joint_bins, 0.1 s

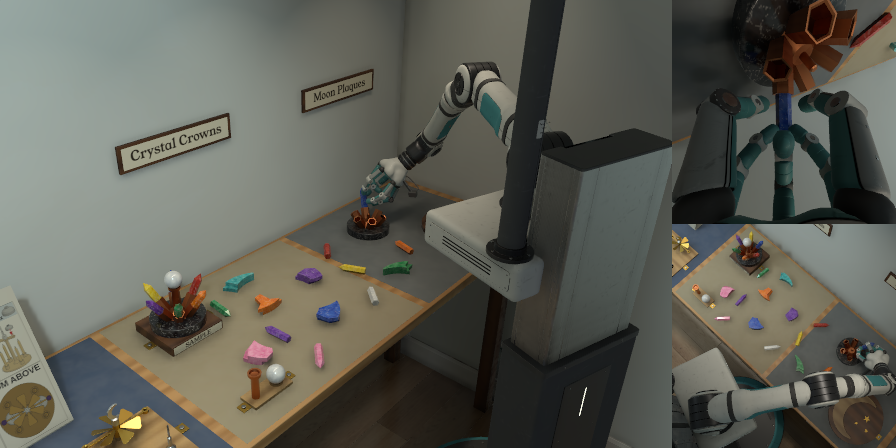R joints 18 72 65 64 57 -120, 762 -33 898, 33 68 -66, 38 54 75, 33, tips 0 -41 147, 38 -12 147, 9 9 145, 12 -17 103, -12 -6 145. Torso joints 798. Camera -797 1010 1776, 76 -45 -47, -51 -86 1

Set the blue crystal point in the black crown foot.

128 128 129 129 128 127 30 128 128 128 128 128 128 128 128 128 128 128 128 128 128 128 128
